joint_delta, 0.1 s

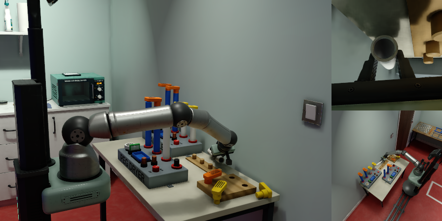R joints 17 78 38 54 15 41 -101, 786 143 47, 28 69 -67, -96 25 -13, 32. Torso joints 517. Base. Camera -239 -1198 662, 46 86 -22, 89 -47 2

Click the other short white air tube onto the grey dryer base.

R480429448541493531606489 B500500500
